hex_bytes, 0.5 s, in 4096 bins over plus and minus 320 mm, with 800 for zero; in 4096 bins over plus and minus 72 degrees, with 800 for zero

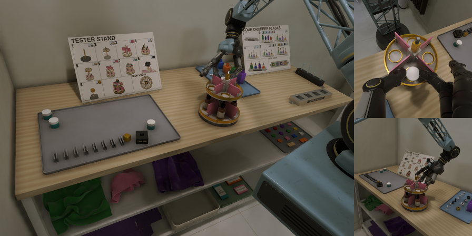R 276 507 1028, -11 81 -58, -99 -9 6, 29, tips 0 -28 175, 30 97 176, 0 24 177, -30 103 173. Camera 684, 6 60 80, 99 -10 0

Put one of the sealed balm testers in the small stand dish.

800800800800800800BF080078981F8008267E880089E8348008247E9
